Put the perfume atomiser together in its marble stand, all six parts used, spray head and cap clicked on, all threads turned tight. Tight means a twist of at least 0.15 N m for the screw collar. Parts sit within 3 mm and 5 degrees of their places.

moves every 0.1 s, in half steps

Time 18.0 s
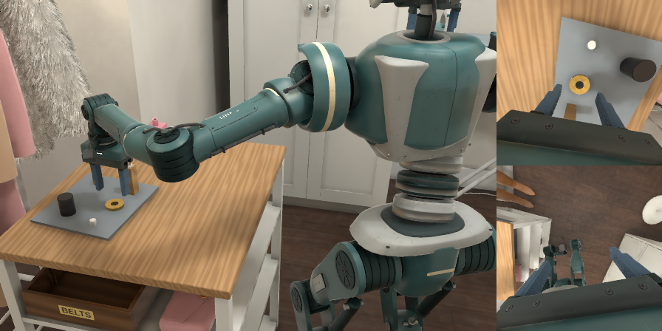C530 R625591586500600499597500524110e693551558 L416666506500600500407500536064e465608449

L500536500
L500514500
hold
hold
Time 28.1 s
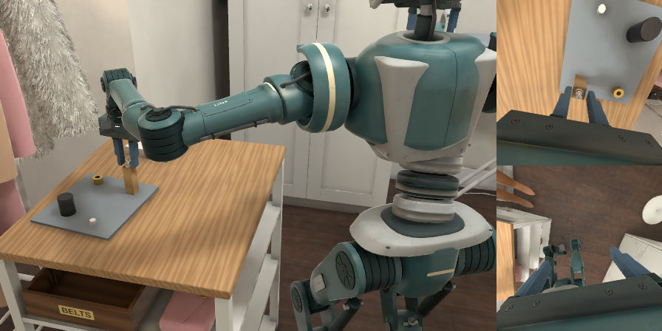C530 R625591586500600499597500524110e693551558 L424654522500600499406500535029e460601456

hold
L500498500500500500471
hold
L500500500
hold
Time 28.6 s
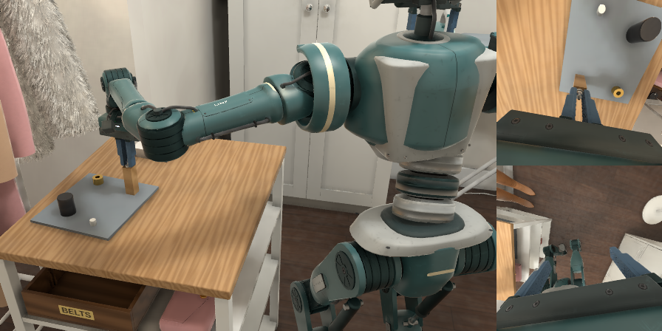C530 R625591586500600499597500524110e693551558 L424654522500600499406500535011e460601456

hold
hold
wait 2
L500474500
L500446500e499502503
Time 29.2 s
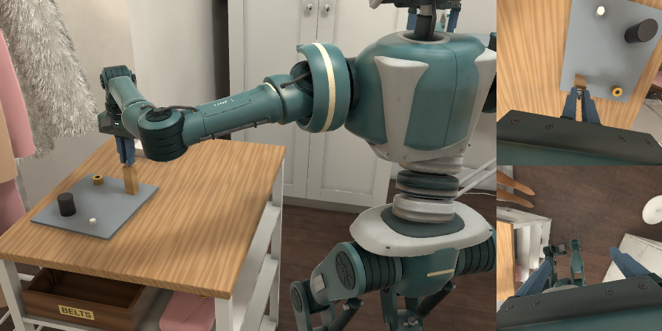C530 R625591586500600499597500524110e693551558 L424651522500600499406500535010e460601456

L501420502e497502509
L502406499
L500396500
L502400506
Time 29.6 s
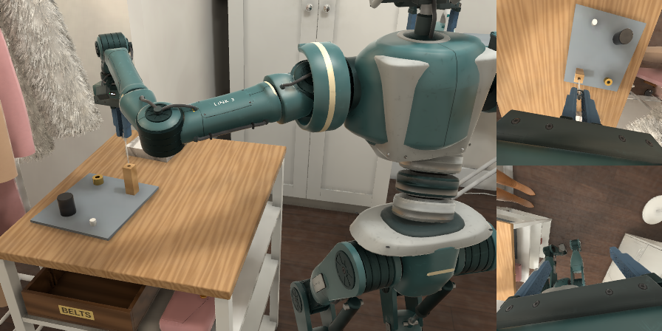C530 R625591586500600499597500524110e693551558 L424631522500600500406500535011e459600459

L503418534
L505440564
L506468588500500500500
L509488600
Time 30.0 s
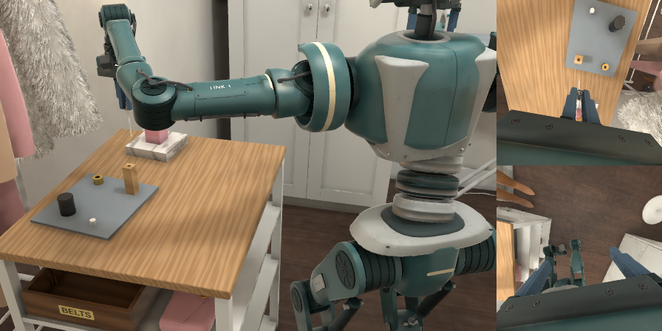C530 R625591586500600499597500524110e693551558 L425620536500600499406500535010e455591470

L510498604
L508500605
L508500605e499454588
L508500605e507452589
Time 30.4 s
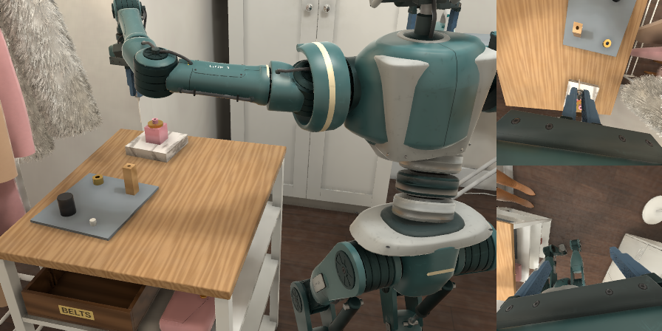C530 R625591586500600500597500524110e693551558 L427620558500600499406501535011e454581487

L509508603e511466591
L509518603e518480594
L508534598e522488594
L505538590e525500591
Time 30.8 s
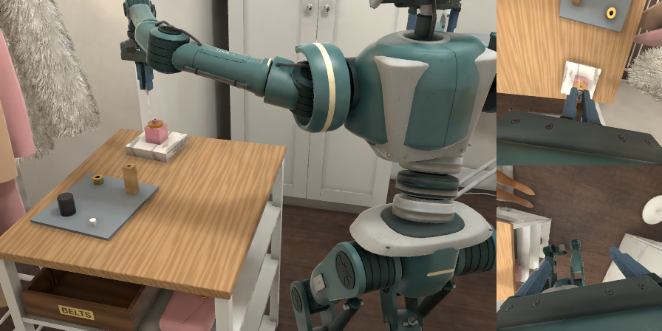C530 R625591586500600499597500524110e693551558 L429625578500600499406501535011e457576507

L506536573e524508575
L504528555e522510558
L501516531e514504532
hold
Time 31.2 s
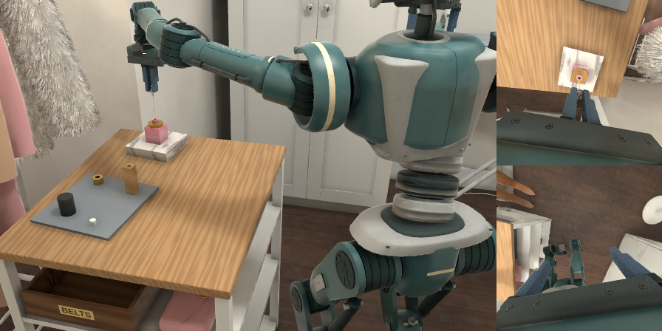C530 R625591586500600499597500524110e693551558 L430630588500600499406500535011e462577520

hold
hold
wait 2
L500504500
L498510501
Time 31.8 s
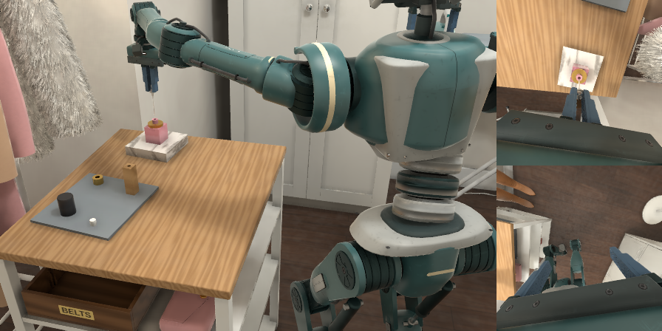C530 R625591586500600499597500524110e693551558 L430631588500600500406500535011e462577520

L498516501
L500520500
L500528500
L500538500
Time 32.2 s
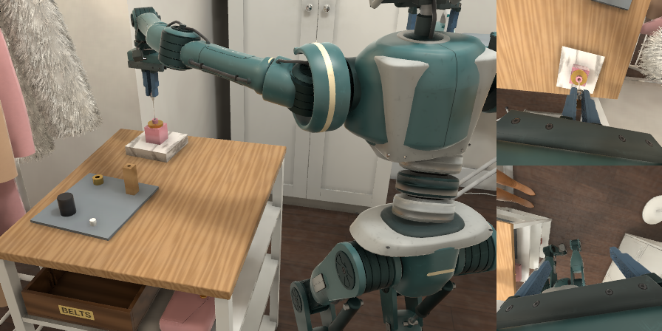C530 R625591586500600499597500524110e693551558 L430635588500600499406500535011e461579520

L500544500
L500548500
L498546501
L500544500
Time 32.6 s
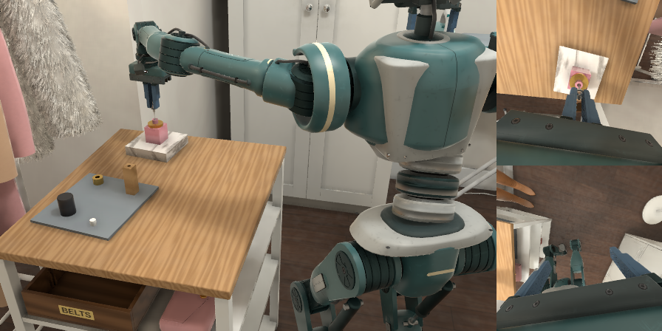C530 R625591586500600499597500524110e693551558 L430644588500600499406500535011e461583520

L500536500
L500528500
L500522500
L500516500
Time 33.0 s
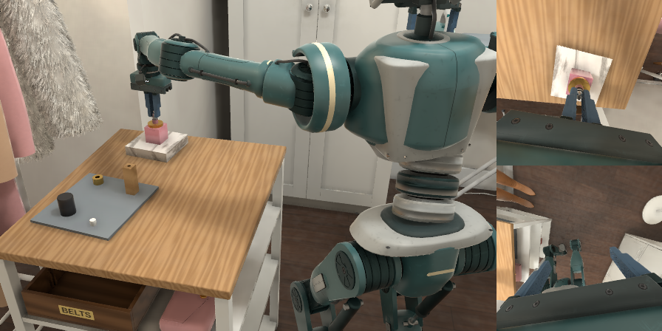C530 R625591586500600499597500524110e693551558 L430651588500600499406500535011e461585521

hold
hold
hold
L498500501500500500516
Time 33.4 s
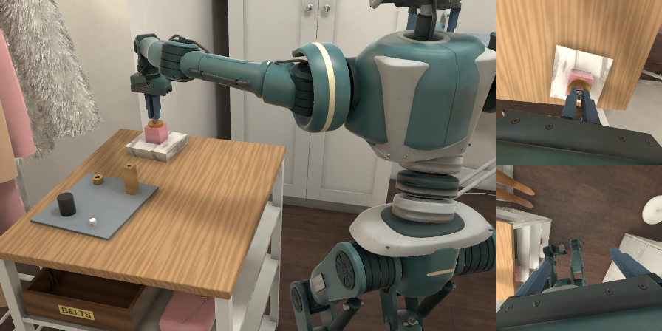C530 R625591586500600499597500524110e693551558 L430652588500600499406500535011e461586521

hold
hold
hold
hold
hold
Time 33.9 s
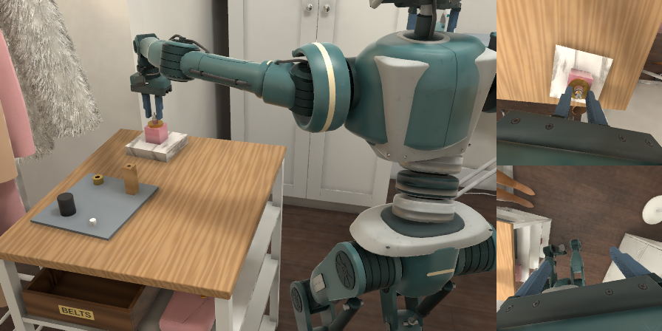C530 R625591586500600499597500524110e693551558 L430652588500600499406500535027e461586521

L500470493500496500500
L499444481500488500500
L494446448500468500500
L490468413500446500500
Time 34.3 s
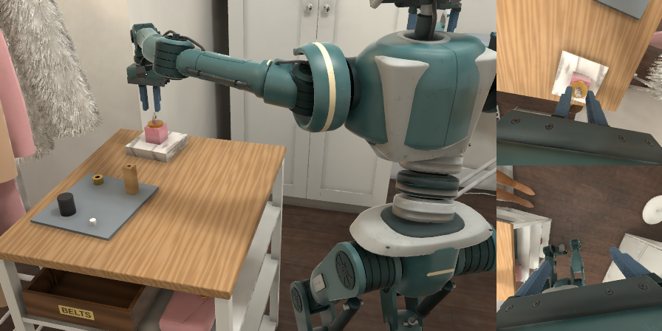C530 R625591586500600499597501524110e693551558 L429643581500600499402500520027e459582515

L483488393500432500500
L482496391502430499503
L473502395499428498500
L461502403499428498505
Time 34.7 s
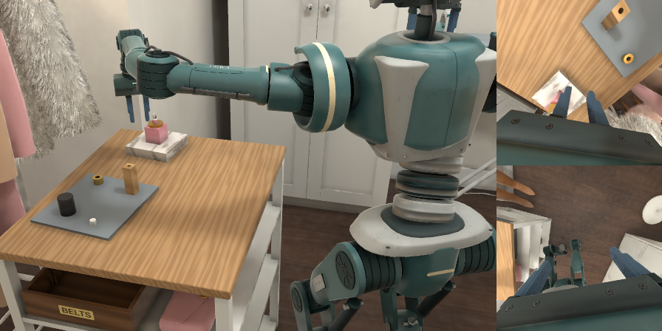C530 R625591586500600499597500524110e693551558 L424642559500600500405500469034e453584492

L445502412499428498500
L435500418500430500507
L424500426500430500500
L417506431500430500505
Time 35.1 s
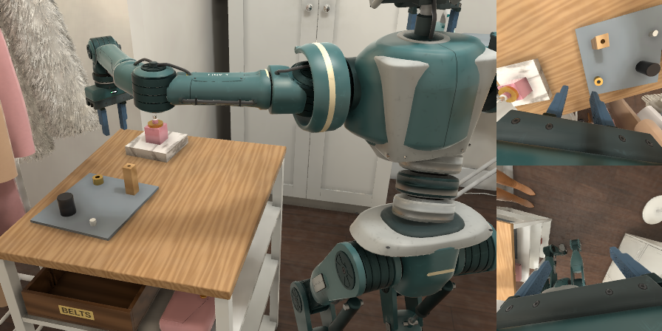C530 R625591586500600499597500524110e693551558 L410642543500600500432500426046e453587481

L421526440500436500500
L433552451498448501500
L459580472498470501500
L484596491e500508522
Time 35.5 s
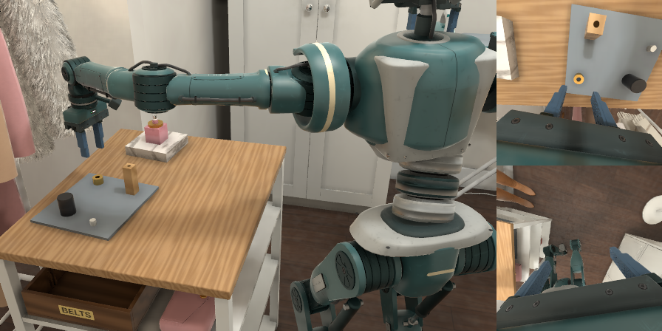C530 R625591586500600499597500524110e693551558 L398654534500600500458500409046e453589483

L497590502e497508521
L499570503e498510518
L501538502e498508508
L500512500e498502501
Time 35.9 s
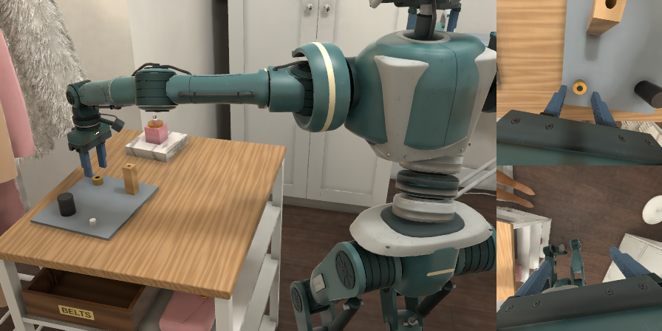C530 R625591586500600499597500524110e693551558 L398667534500600500458500409046e453591487

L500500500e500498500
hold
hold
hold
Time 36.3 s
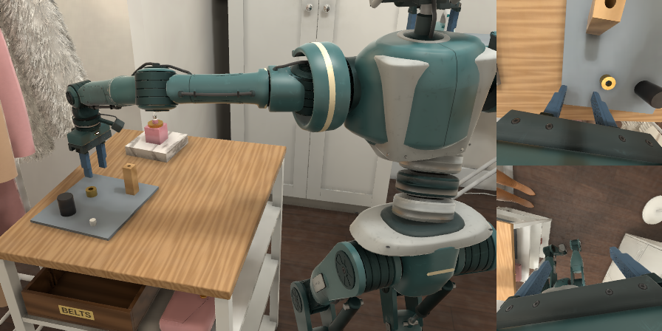C530 R625591586500600499597500524110e693551558 L398667534500600500458500409046e453590487

hold
hold
hold
L499476488
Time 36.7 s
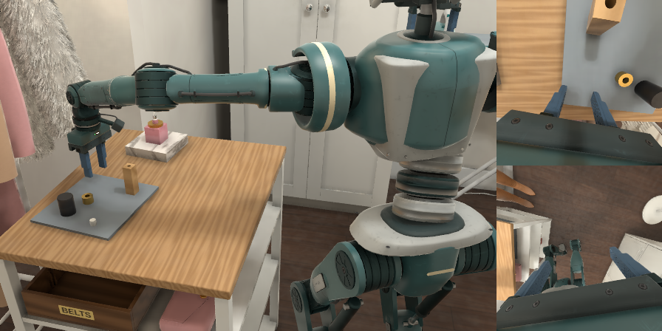C530 R625591586500600499597500524110e693551558 L398666534500600499458500409046e453590487

L501452473
L501436451
L501442437
L501482430499498498500
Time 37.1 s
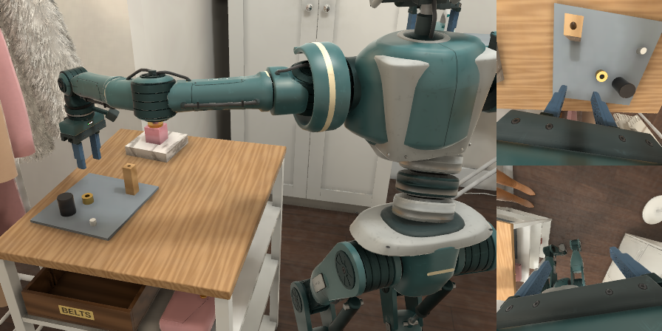C530 R625591586500600499597500524110e693551558 L398654524500600500458500409046e454590476

L502528431
L501568451499500498500
L500586476
L499580491
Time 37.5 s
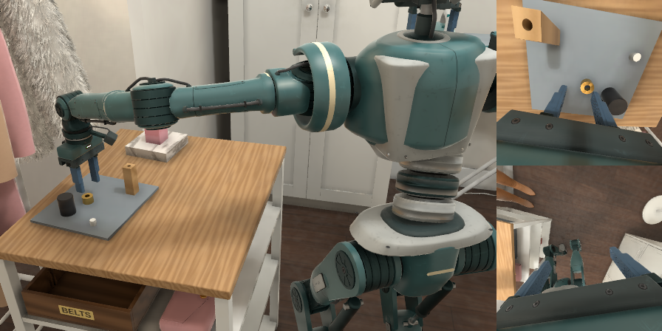C530 R625591586500600499597500524110e693551558 L399668515501600499458500409046e455592470

L499562496
L500534500
L499530498
hold
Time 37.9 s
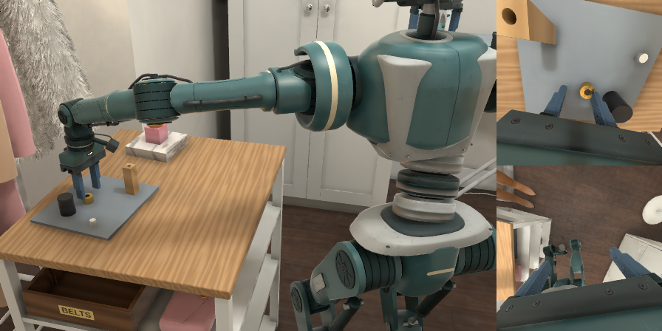C530 R626591585499600499597501524110e693551558 L398671515499600498459498409047e454592473

hold
L502520499503488498500
L502510499505474497500
L503498498505460497500
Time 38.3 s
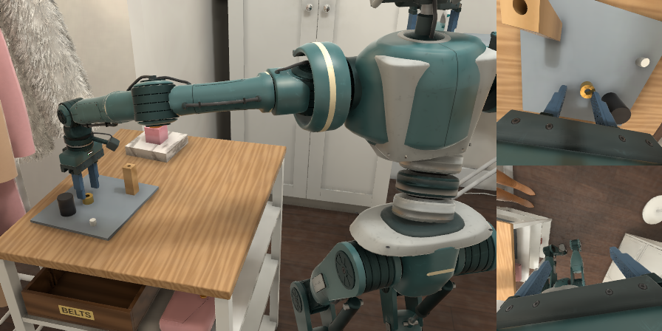C530 R625591586500600499597500524110e693551558 L398671515500600498469498405047e454592473

L505484497503452498500
L504476492503448498500
L501476487503450501500
L498488482500456500500
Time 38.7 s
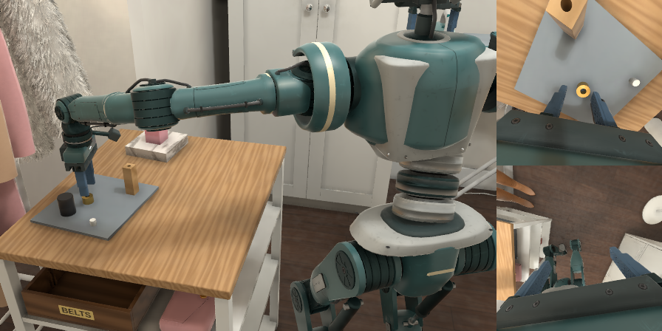C530 R625591586500600499597500524110e693551558 L399667513500600500505500400046e455592469

L499496484500468500500
L501500490500482500500
hold
hold
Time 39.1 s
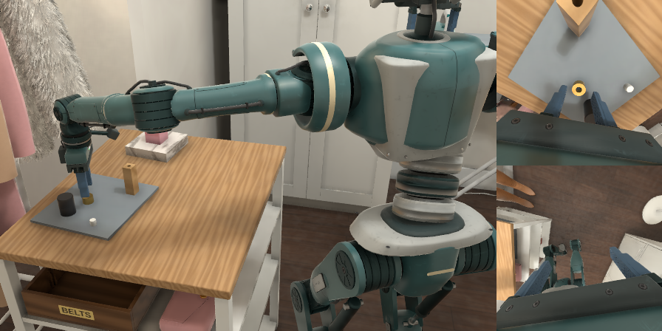C530 R625591586500600499597500524110e693551558 L399667511500600499517499401046e456592467

hold
L499516498
L497530499
L498538501
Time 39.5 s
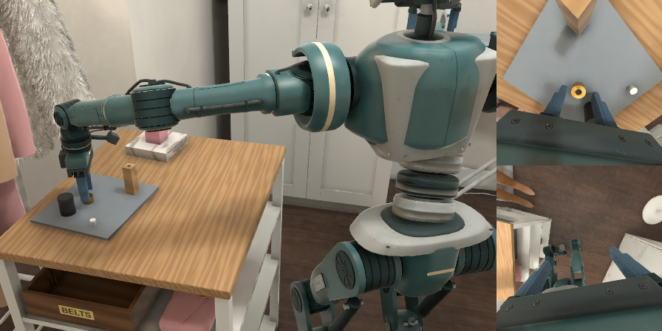C530 R625591586500600499597500524110e693551558 L398671511500600499516499401046e455592468

L499534503
L500520500
hold
L500500500
hold
L500500500500500500460
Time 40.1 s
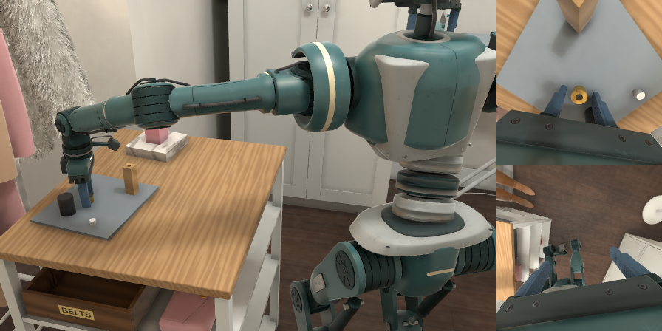C530 R625591586500600499597500524110e693551558 L398674511500600499516499401046e455592470

L500500500500500500460
L500500500500500500460
L500500500500500500463
hold
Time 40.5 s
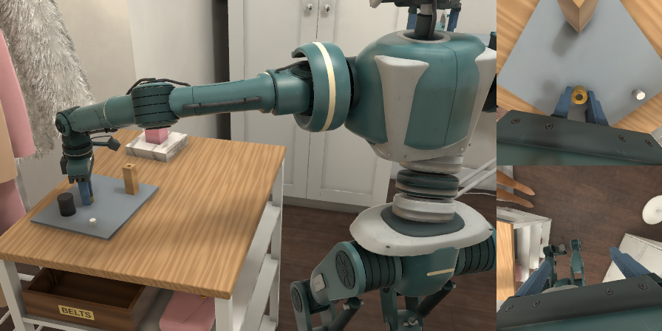C530 R625591586500600499597500524110e693551558 L398674511500600499516499401027e455592470

hold
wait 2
L506476513
L512448528
L516422542
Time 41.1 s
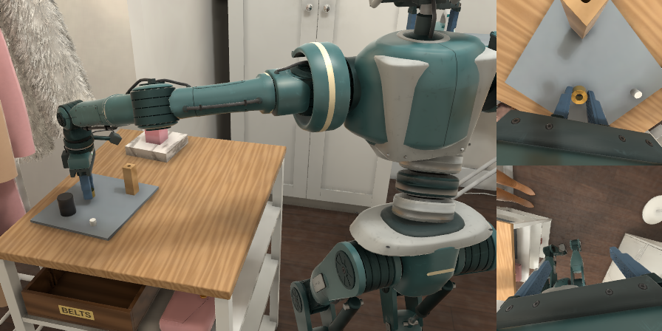C530 R625591586500600499597500524110e693551558 L399669514500600500516500401027e455592469

L520410547
L523404552
L521404553500498500500
L520406559502492499500
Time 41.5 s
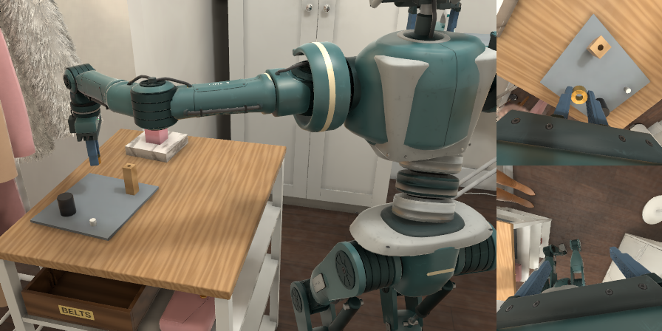C530 R625591586500600499597500524110e693551558 L404650524500600500517500401027e455591470

L519410564501486497500
L518418573499474498500
L516430581499462498500e494472569
L512458581500446500500e498468572
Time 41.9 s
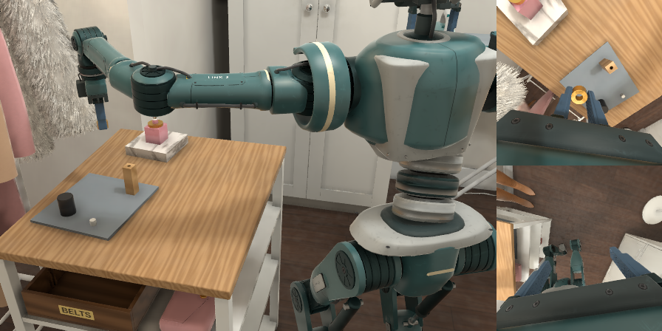C530 R625591586500600499597500524110e693550558 L407633539501600500534499406027e453587481

L508482579500436500500e501472569
L515496572500430500500e501486562
L528500570500430500500e504492548
L541504569501430502500e503496537
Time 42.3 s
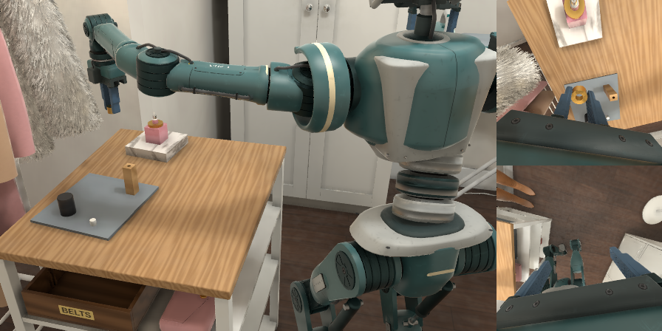C530 R625591586500600499597500524110e693551558 L411630555501600500574499433027e454583494

L551508569501434502500e503496534
L554522577500448500500e506496549
L554532587500462500500
L550542592500476500500
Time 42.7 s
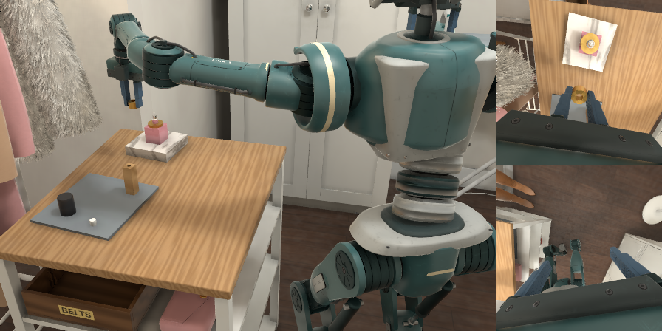C530 R625591586500600499597500524110e693551558 L422635571500600499594500466027e455582504

L544546591500486500500
L535542577
L526534560502496499500
L513518534
